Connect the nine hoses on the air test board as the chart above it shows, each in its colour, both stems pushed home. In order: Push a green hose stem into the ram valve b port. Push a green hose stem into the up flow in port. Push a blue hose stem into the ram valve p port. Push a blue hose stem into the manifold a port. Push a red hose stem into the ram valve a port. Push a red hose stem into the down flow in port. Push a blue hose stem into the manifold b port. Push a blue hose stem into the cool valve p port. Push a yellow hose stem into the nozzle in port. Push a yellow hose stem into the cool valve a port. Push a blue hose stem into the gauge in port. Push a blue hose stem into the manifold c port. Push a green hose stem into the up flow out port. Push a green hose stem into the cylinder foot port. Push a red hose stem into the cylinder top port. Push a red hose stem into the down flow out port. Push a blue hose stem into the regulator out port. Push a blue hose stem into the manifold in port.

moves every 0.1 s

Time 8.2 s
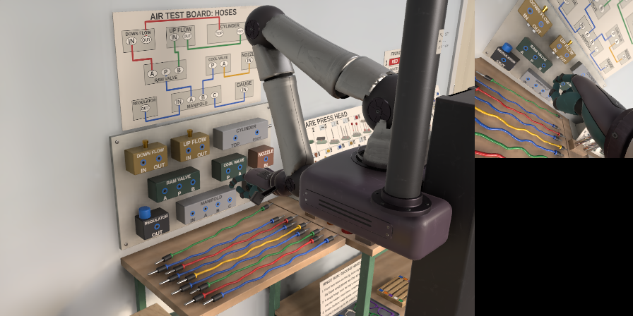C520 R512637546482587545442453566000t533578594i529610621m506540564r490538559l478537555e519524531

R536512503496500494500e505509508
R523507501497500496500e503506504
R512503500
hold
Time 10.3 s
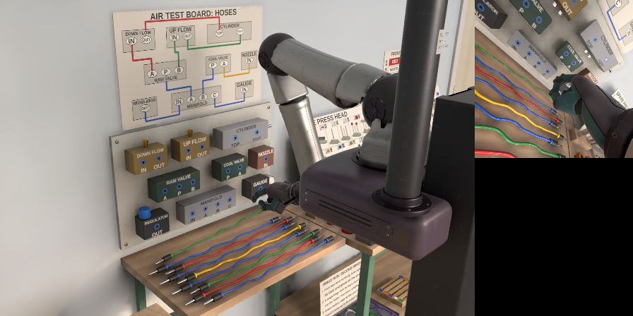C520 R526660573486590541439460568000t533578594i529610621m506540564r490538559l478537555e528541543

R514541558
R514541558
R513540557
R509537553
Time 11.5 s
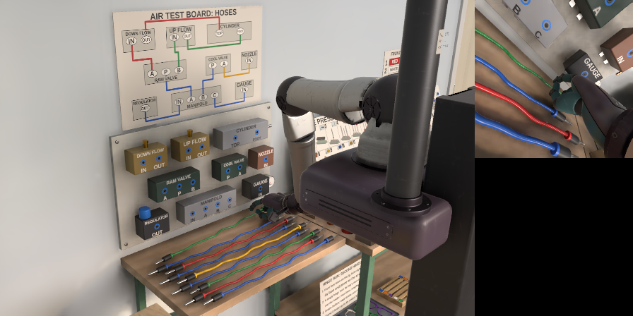C520 R525686611486590542439459568000t533578594i529610621m506540564r490538559l478537555e539567549

R496509504
R499507501
hold
hold
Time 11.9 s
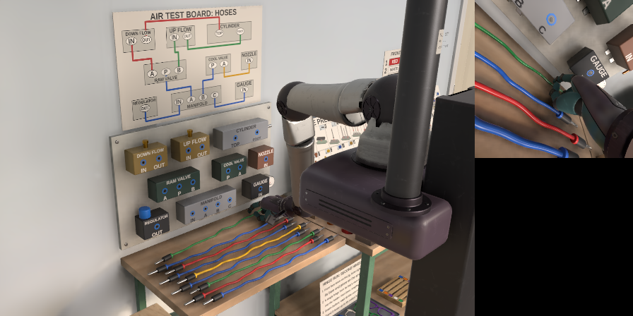C520 R524688612486590542439459568000t533578594i529610621m506540564r490538559l478537555e539569548

hold
R503499496
R506499493
R509499489
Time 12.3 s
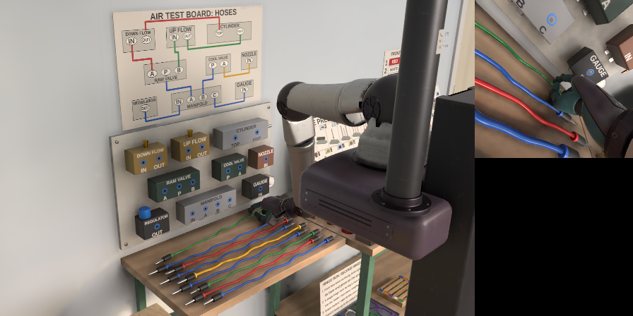C520 R524688611486590542439459568000t533578594i529610621m506540564r490538559l478537555e539569548

R512499487
R513499485
R514500484
R514501484m500500501
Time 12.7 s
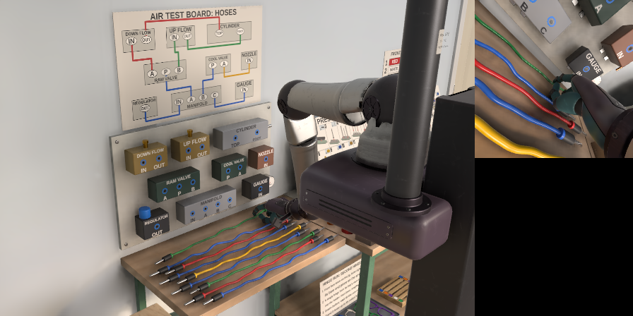C520 R528688607486590542439459568000t533578594i529610621m506540563r490538559l478537555e539568549

R514501484
R515500484
R514499484
R512494487t500500501
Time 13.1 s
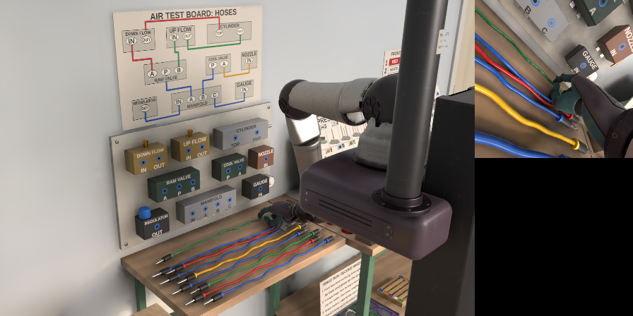C520 R532688602486590542439459568000t533578594i529610621m506540564r490538559l478537555e540568549

R509488490
R506480493497499498500
R506475494493500495500
R506472493488500490500
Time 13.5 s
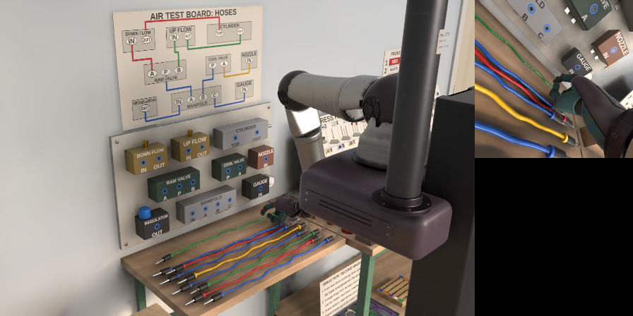C520 R534683600488591540438462569000t533578595i529610621m506540564r490538559l478537555e539563550

R508471490485500487500
R509470489483500485500
R510470488482500484500e486445490
R510473489484500485500e489453490
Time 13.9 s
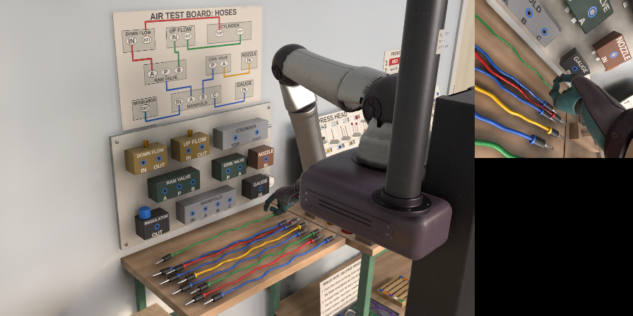C520 R538674596503597522434486574000t533578595i529610621m506540564r490538559l478537555e535547548

R509477491486500488500
R506485494491500492500
R504491497
R502496498
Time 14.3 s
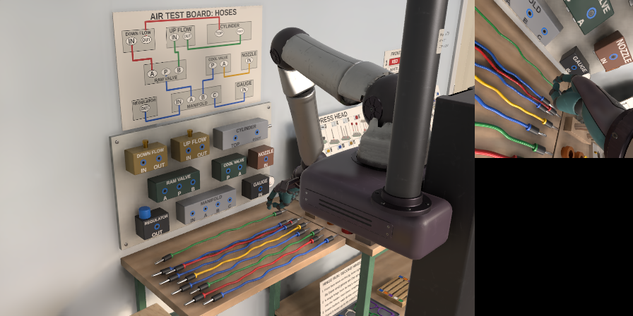C520 R540670594512598513433499574000t533578595i529610621m506540564r490538559l478537555e534537546

R501498498499500499500
hold
hold
R490501490501500501500
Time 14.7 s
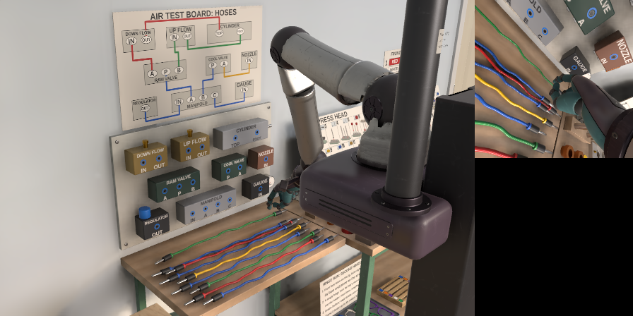C520 R540669594513598512433500574000t533578595i529610621m506540564r490538559l478537555e534536546

R479502481
R464503467503500503500
R454503458504500503500
R447504452504500504500
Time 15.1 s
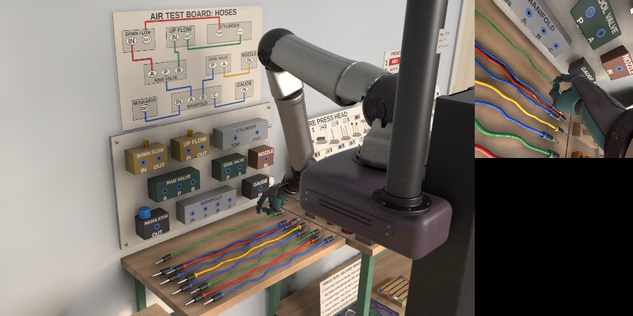C520 R529670585510598515433496574000t533578595i529610621m506540564r490538559l478537555e526537541

R445504449504500504500
R445505449504500504500e451509457
R445505448505500504500e452509454
R445505448505500504500e454512450
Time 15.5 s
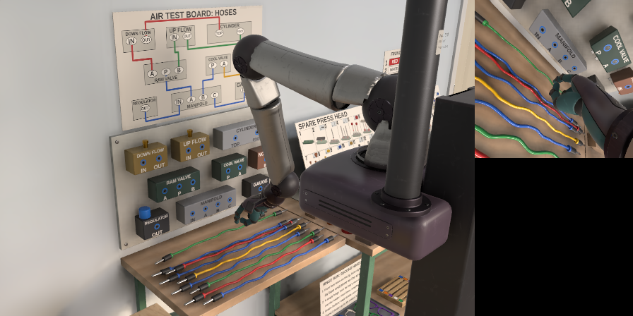C520 R512672569506598519434489574000t533578595i529610621m506540564r490538559l478537555e512539529

R445505449505500504500e459511450
R445506449505500503500e463510449
R445507449504500503500e467509449
R444507449504500504500
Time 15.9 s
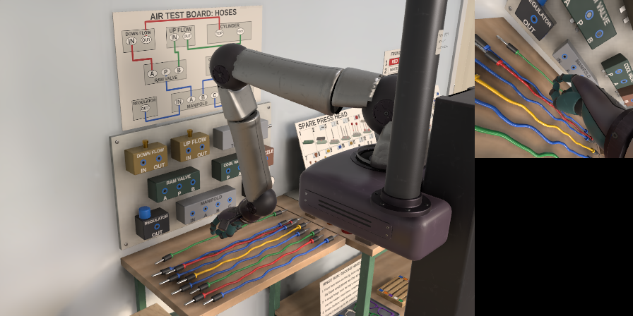C520 R494674554502597524434483573000t533578595i529610621m506540564r490538559l478537555e500542514

R445508450504500504500
R448510455
R452511464
R460512482501500501500
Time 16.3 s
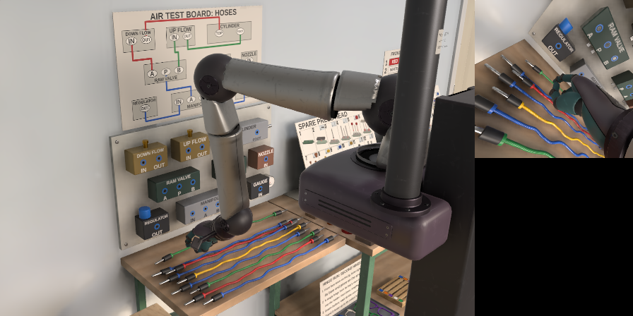C520 R478677541499596527435479573000t533578595i529610621m506540564r490538559l478537555e493545499

R468513500
R475513514
R479511521
R484511519
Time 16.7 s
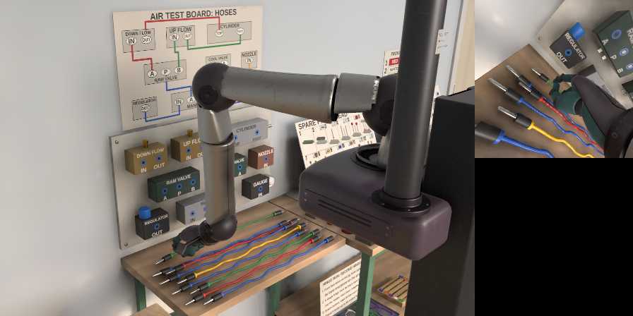C520 R470681544499596527435479573000t533578595i529610621m506540564r490538559l478537555e492549498

R488510515
R493510509
R497510505
hold
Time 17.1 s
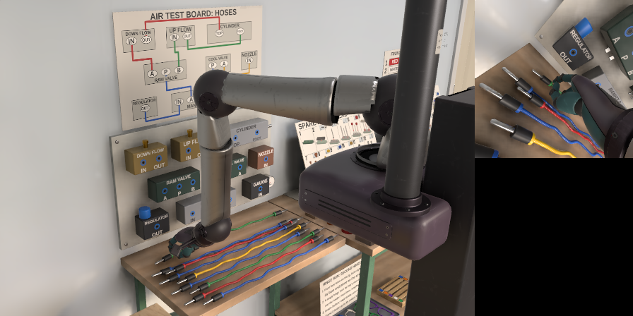C520 R467684547499596527435479573000t533578595i529610621m506540564r490538559l478537555e492553499

hold
hold
hold
R504500497
R506499495
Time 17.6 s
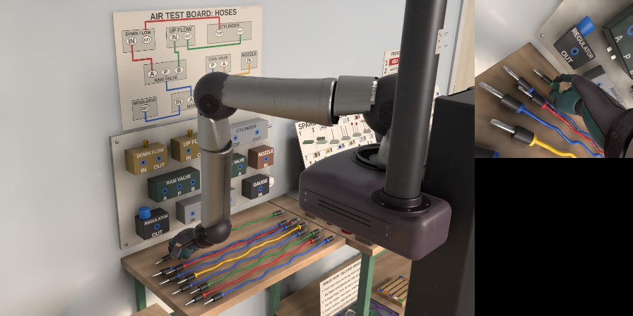C520 R467685547499596527435479573000t533578595i529610621m506540564r490538559l478537555e492554499

R509499491
R510498489
R510494489
R509489491
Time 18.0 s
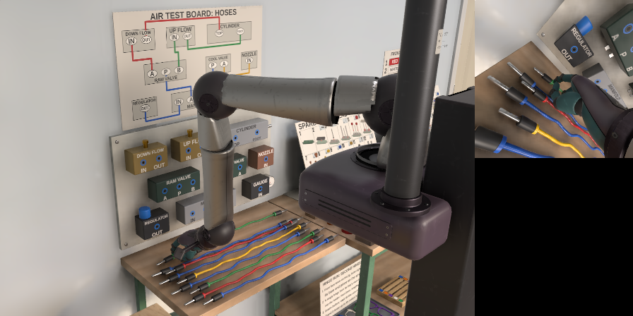C520 R469685544499596527435479573000t533578595i529610621m506540564r490538559l478537555e492554498

R507480493498500498500
R508472492496500496500
R510464489492500493500
R514460485489500491500
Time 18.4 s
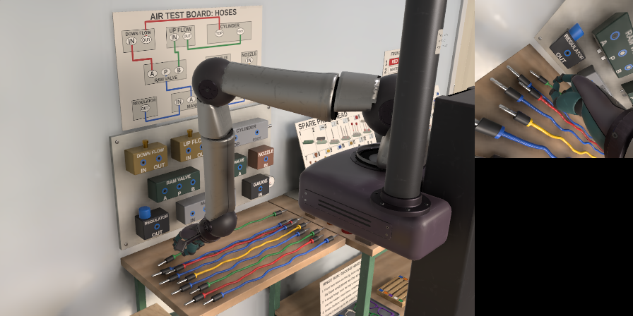C520 R472678542502597524434483573000t533578595i529610621m506540564r490538559l478537555e492545498

R515462484488500490500
R514467486490500491500
R510478490493500494500
hold
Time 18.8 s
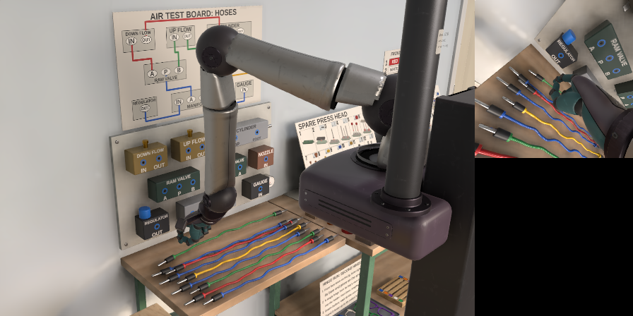C520 R476667537511598514433497574000t533578595i529610621m506540564r490538559l478537555e495530497

hold
R502498500
hold
hold
hold
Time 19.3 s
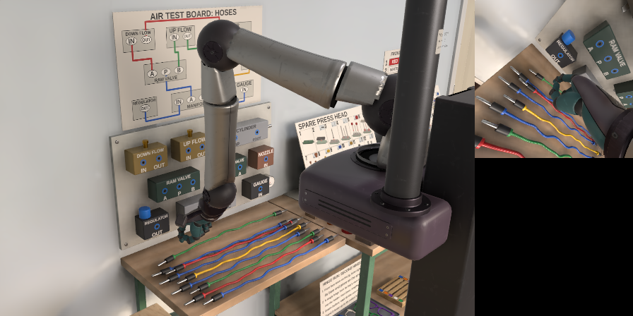C520 R476666536513598512433499575000t533578595i529610621m506540564r490538559l478537555e495528497

hold
Rt500493508i498499501
Rt497472523i494498502m500501503r500500501
Rt490438531i490497502m500502507r500500502l501501501
Rt487425522i491496502m501501507r500501505l501500502
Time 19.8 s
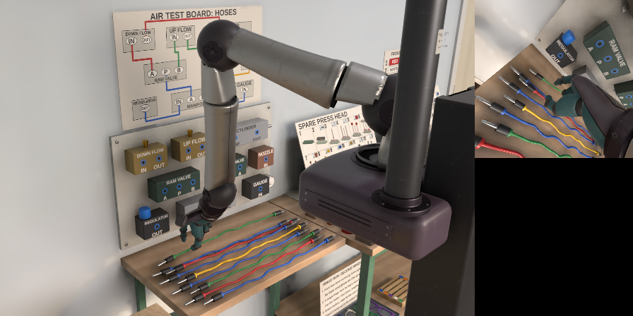C520 R476666536512598512433499575021t528539623i521608623m506542569r490538560l478538555e495528497

Rt485437507i492497501m501501506l501501504
Rt490463496m500502504
Rm500502503
Rr500501501
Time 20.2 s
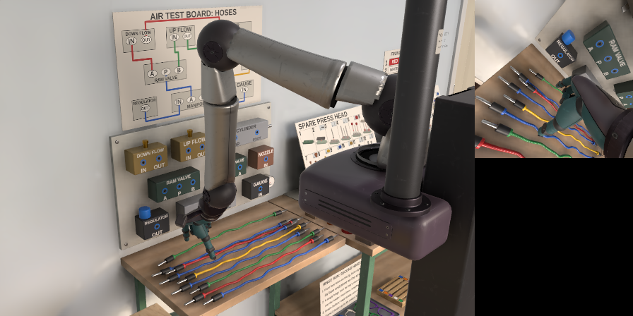C520 R476666536512598512433499575071t516489623i515606624m506543574r490539564l479538559e495528497

Rr500501501l500501501
Rr500501501
Rr500501501
Rr500501501
hold
Rr500500501
hold
Rt500506502i500494502
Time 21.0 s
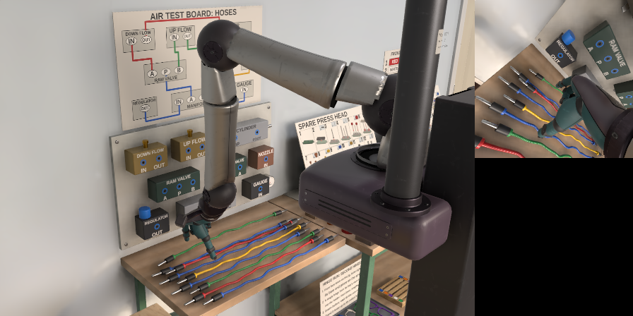C520 R476666536512598512433499575072t515488623i515606624m506544574r490540566l479539560e495528497

R500500501499500501500t500518502i500483502
R498501502497500503500t500516501i500485501
R495502505493500507500t500511500i500489500
R492504508490501511500t500509499i500491499
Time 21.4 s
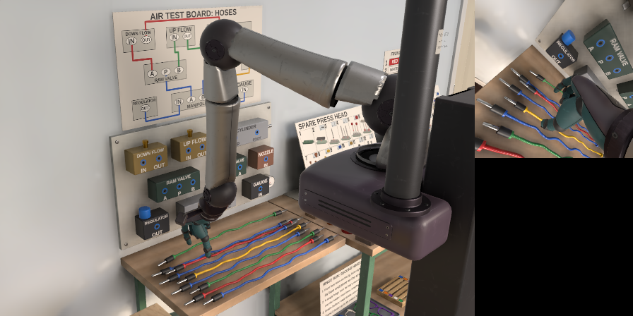C520 R475667537509599508433500574046t515505625i515588626m506544574r490540566l479539560e496528500

R489505511487501515500t500513500i500488500
R486506513485501518500t500513500i500488500
R485506513484501519500t500511500i500488500
R484506513483501520500t500509500i500488500
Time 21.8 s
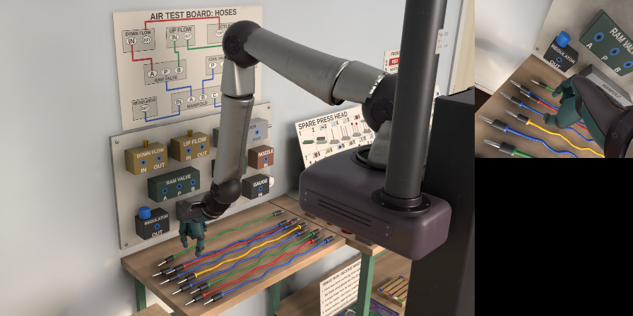C520 R470669540492599493434500575024t515519624i515573625m506544574r490540566l479539560e507531521

R484505513483501521500t500508500i500488500
R484506513483501521500t500509500i500495500
R485506513483501521500t500501499i500497499
R484507514483501520500t501516495i503482494m500500498r500500498l500500498
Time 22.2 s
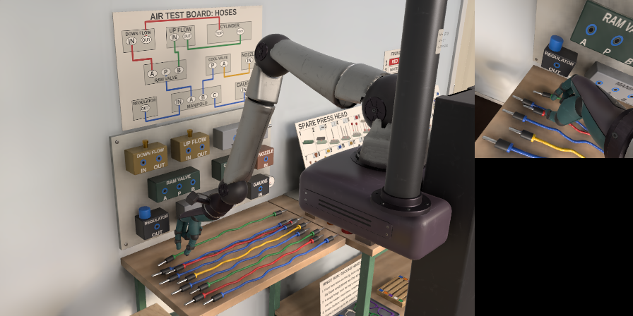C520 R464671543472593476435500576012t515527624i515565625m506544574r490540566l479539560e524540541

R484507514484501520500t500503499i500496499m499500500r499500500l501500500
R483508514486501518500t502521494i503482494m500500498r500500498l500500499
R485507513489501515500t504531485i505474485m500500497r500500497l500500497
R487506511492501511500t499497501i499504501m500500501r500500501l500500501
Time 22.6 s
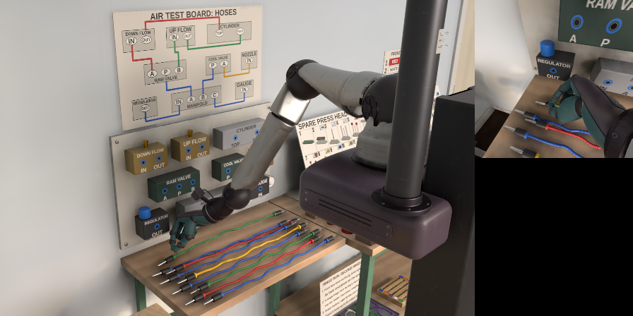C520 R458673546456582463435500576000t516542620i518551621m506544572r490540563l478539557e545556552

R491504508t499489504i498513504m500500502
Rt499488504i498513504m500500502r500500502l500500502
Rm500500501r500500501
R500500500i499503501
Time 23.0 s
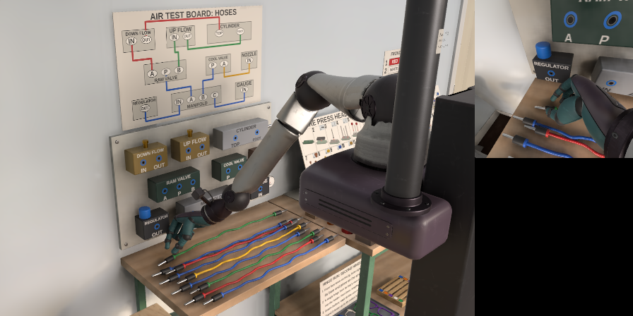C520 R456674548453579461436500577008t515530624i516563625m506544574r490540566l478539560e551564554

hold
hold
R501503499500501500500
R501507500500502500500
R501512500500504500500t500501500
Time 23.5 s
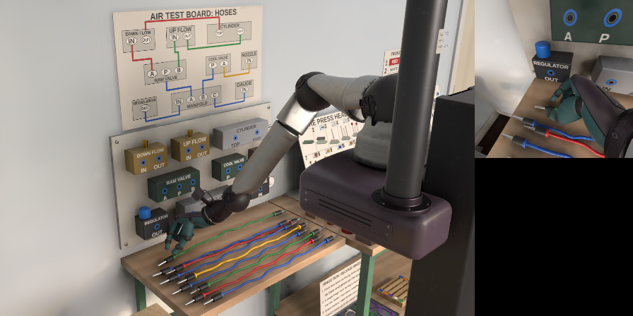C520 R456675548453579461436500577010t515529624i515564626m506544575r490540566l478539559e551564554

R501515501500504500500
R500516501500504501500
R500515502
R501513500
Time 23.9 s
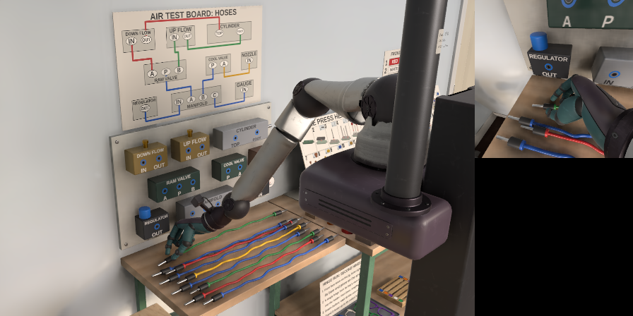C520 R456679548451579463439500579009t515530624i515564626m506544575r490540566l478539559e549569552

R501510500500501500500
hold
hold
hold
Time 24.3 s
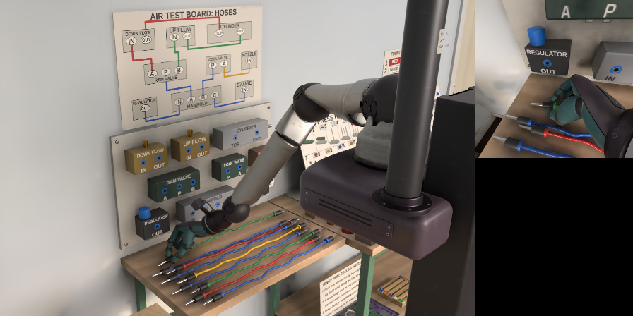C520 R456682549450579463440500580009t516530625i515564626m506544575r490540566l478539559e549571552

hold
R501501499t498500500
R501500498
R501499498t497500500i499500500
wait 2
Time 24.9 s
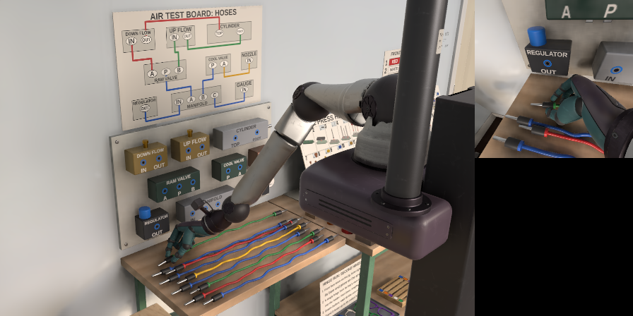C520 R455681549450579463440500580009t516530625i515564626m506544575r490540566l478539559e549570552

hold
Rt499505500i501495500
hold
Rt500505500i501494500
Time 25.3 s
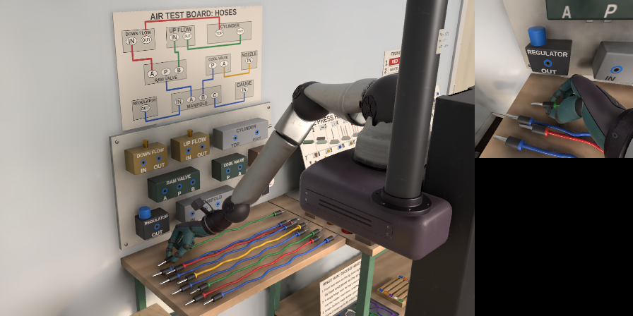C520 R456681548451579463440500580005t516533625i516561626m506544575r490540566l478539559e549570552

R500500500t499502499i500498499
Rt500508497i501492497m500500499r500500499l501500499
Rt500515495i502485495m500500497r500500497l501500497
Rt501518494i503484494
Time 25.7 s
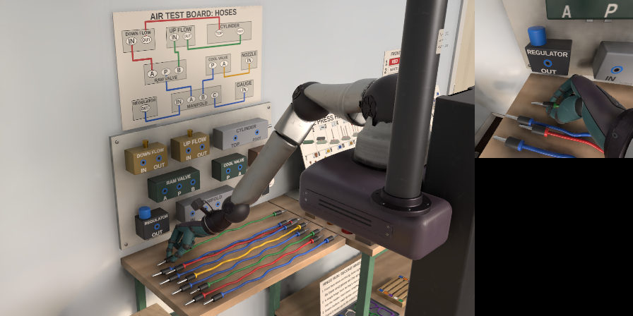C520 R455682549451579463440500580003t516534624i516559625m506544574r490540565l479539558e549570552

Rt500512497i502490497m500500497r500500497
Rt500509498i501493498m500500497r500500497l501500498
Rm500500497l501501498
Rt500510497i501492497m500500497r500500497l501501498
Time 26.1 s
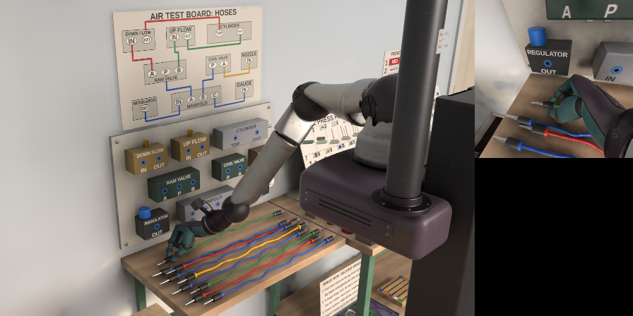C520 R455681549450579463440500580003t516534625i516559626m506544569r490540561l479540555e549570552

Ri501491497m500500497r500500497l500500498
Rt500508497i501492497m500500497l500500498
Rm500500497r500501497l500500498
Rm500500497l500501498
Rm500500497e494496499
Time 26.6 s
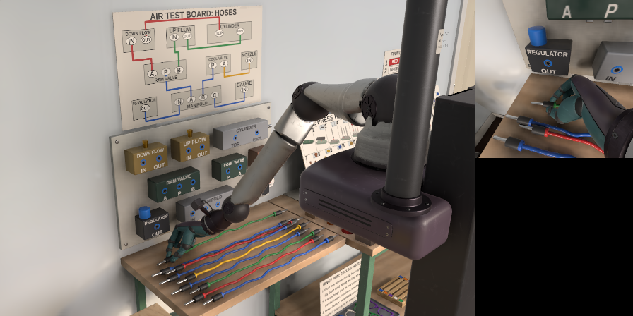C520 R455682549451579463440500580003t516534624i516559625m506544565r490540558l479540552e549570552

Re481489496
Rm500501498r499501499l500501499e468483492
Re460478488
Rr500502499e456478484
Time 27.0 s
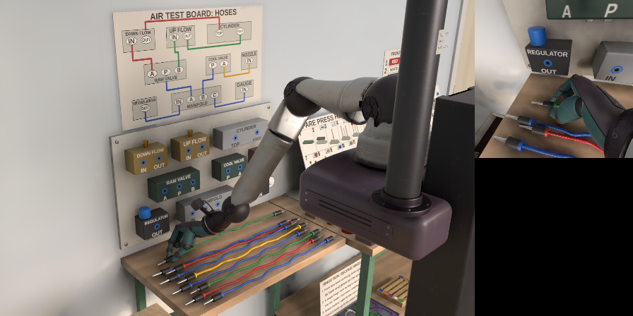C520 R455682548450579463440500580003t516534624i516559625m506545563r490541556l478542551e542566550

Rt500509497i502491497e453481480
Ri501492498e454482477
R501496499t500510497i502490497e464485481
R501492499t500512497i502488496r499501500
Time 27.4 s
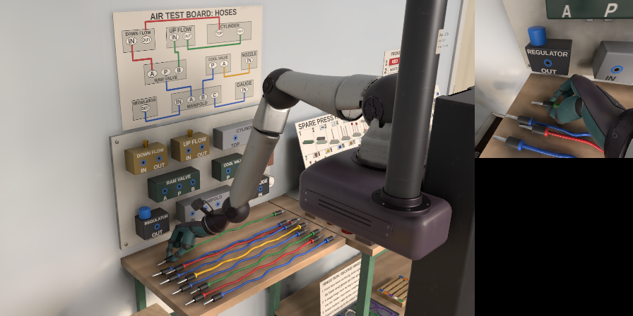C520 R456682548450579463440500580003t516534624i516559625m506545562r490543556l478542551e529560544

R503484498500500501500t500510497i502489496
R506476496499499502500t500508498i501492497
R510465493497497504500
R514457490494494507500
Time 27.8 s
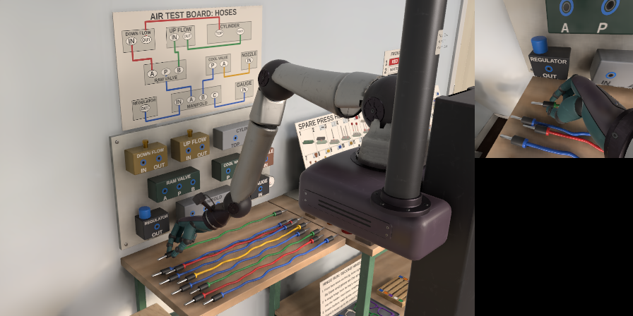C520 R457676547450578462440500580003t516534624i516559625m506545562r490543556l478542551e528554544

R517448489491492511500
R519442488489490513500t501510497i501490497e535466516
R519437489487489514500t501512496i501488496e532464512
R518435489486488514500t501514496i502487496e527462507
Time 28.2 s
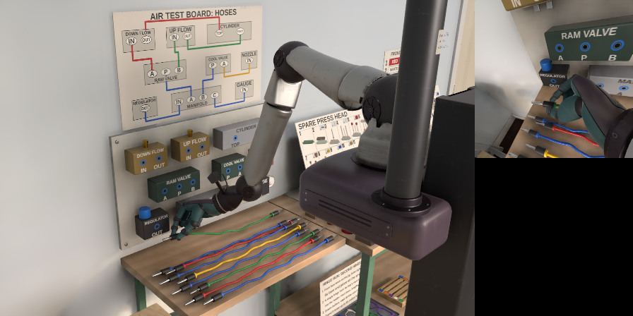C520 R461659544445567451433500574003t516534624i516559625m506545562r490543556l478542551e537543549

R518435490485487514500t501516495i502485495
R518436489485487514500t502517494i503483494
R520439488485488513500t501518493i503482493
R522443487486489512500
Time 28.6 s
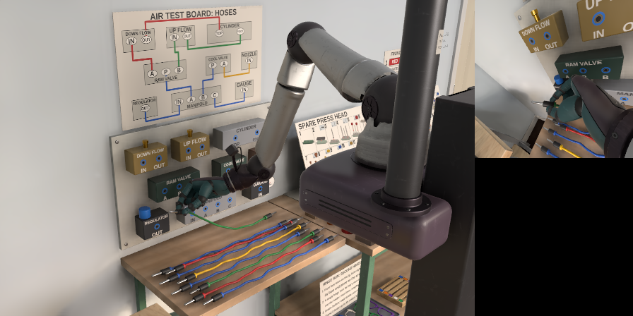C520 R466639540444551435424500565002t516535624i516559625m506545562r490543556l478542551e545532550

R522455489489494509500
R521468493492500506500
R518482500497509502500
R514492504501516499500t502515495i503485494
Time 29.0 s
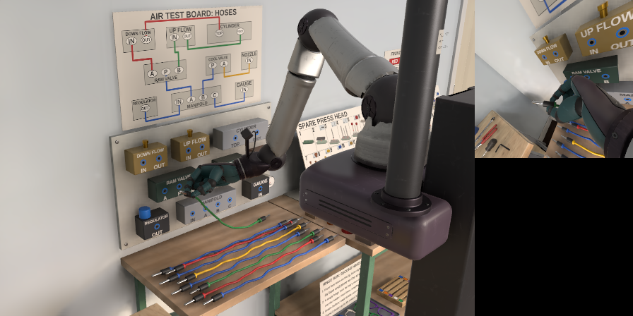C520 R473627538442540429423500563002t516535624i516559625m506545562r490543556l478542551e551526550

R511499507504521496500t501509497i502490496r500500499
R509502507506523494500t500507498i501492497
R509503507506524493500t500507498
R508503506506524492500i501492498
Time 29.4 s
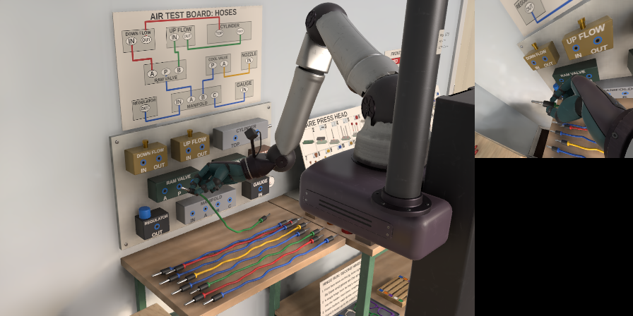C520 R475627541429546446439500579003t516534624i516559625m506545562r490543556l478542551e555522550

R508503506505525492500
R508504505504525491500t501509497
R508504505503525491500t501511497i502489497
R507503506503525491500t501513496i502487496
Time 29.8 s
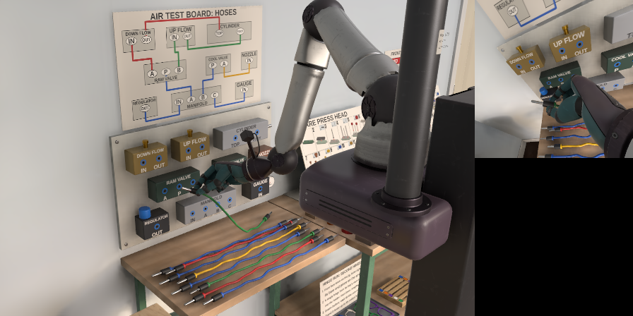C520 R477628544422554468462500592003t516534624i516559626m506545562r490543556l478542551e552520548

R507503506503525490500t501514495i502485494
R506503506503525490500t501516494i502484493
R506503506502525490500t501518494i503482493
R506503506501525490500i503483494
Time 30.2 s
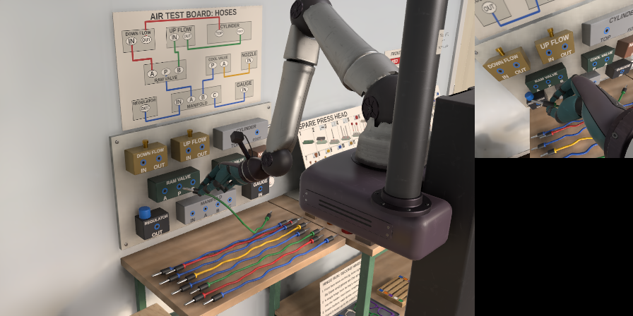C520 R478629546422562487484500599002t516535624i516558625m506545562r490543556l478542551e544517544

R506502507500526491500
R505502507500526491500i503483493
R504502507499526491500
R504502507499525491500
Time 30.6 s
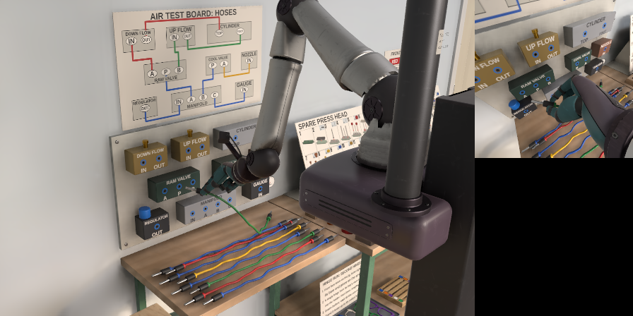C520 R480631550429570510514500599002t516535624i516558625m506545562r490543556l478542551e535515539

R504502507498525491500
R504502507497525491500
R504502508496526491500
R503502508495526491500
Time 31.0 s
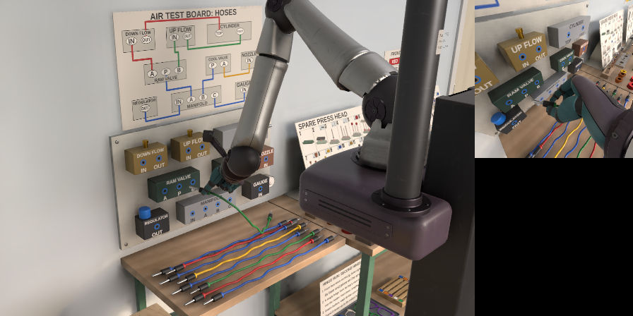C520 R481632553441577525539500592002t516535624i516558625m506545562r490543556l478542551e529514534

R504503508495526492500
R504503508495525492500
R503503509494524493500t502515495i503485495
R502502510494522493500t501510497i502491497
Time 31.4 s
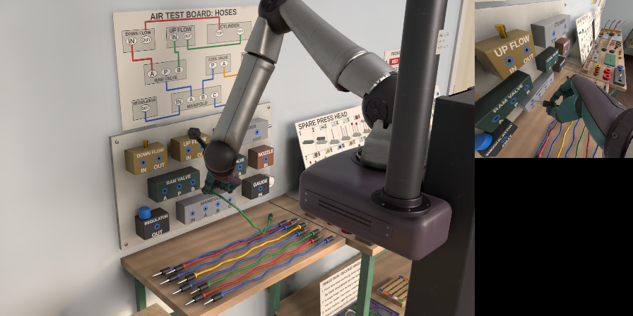C520 R483633556454582534560500580002t516535624i516558625m506545562r490543556l478542551e526514532

R498502512495518495500t501507498i501493498
R495501514496513496500
R493500513
R493500511t500507498i501493498
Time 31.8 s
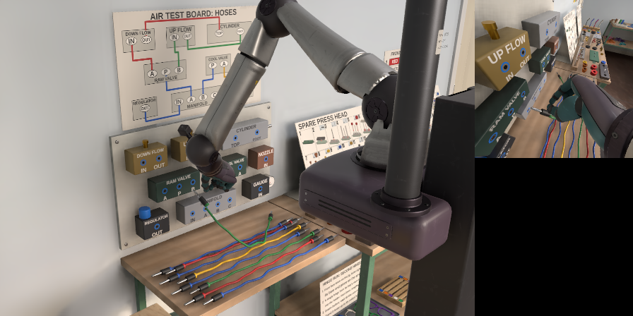C520 R482634560466586538574500567000t517540623i517553624m506545562r490543556l478542551e525516532

R496500507t500505498i501495498
R498500504t498498502i499502502m500498509r500498508l501498507
R500499502t499499502i500501502m500498512r500497511l501497509
Rt499500501i500500501r500498509
